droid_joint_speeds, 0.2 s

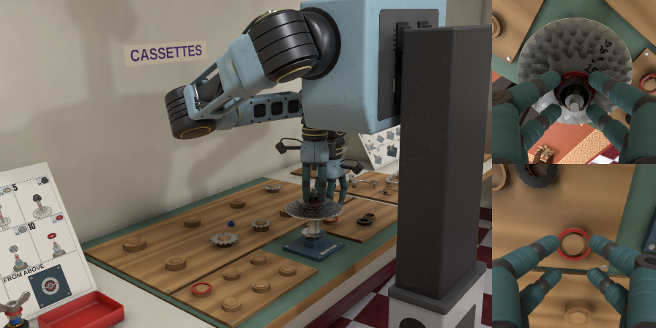R joints 62 63 -111 130 46 -66 -17, 283 -209 53, 0 0 -100, -11 99 0, 26, tips 19 -21 131, 19 21 131, -19 21 131, -19 -21 131. L joints 64 4 -101 116 -120 92 59, 232 -59 136, 1 1 -100, 58 -82 -1, 25, tips 19 21 131, 19 -20 131, -19 -20 131, -19 20 131. Torso joints 864. Base. Camera -427 887 530, 66 -71 -27, -74 -67 -4

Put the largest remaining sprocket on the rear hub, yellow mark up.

[0.00, 0.00, 0.00, 0.00, 0.00, 0.00, 0.00, 0.77, 0.000, 0.000, 0.000, 0.000, 0.000, 0.000, 0.000, 0.000, 0.000, 0.000, 0.000, 0.000, 0.01, 0.01, 0.02, 0.03, 0.02, 0.02, 0.01, 0.75, 0.000, 0.000, 0.000, 0.000, 0.000, 0.000, 0.000, 0.000, 0.000, 0.000, 0.000, 0.000, 0.000, 0.000, 0.000, 0.00]
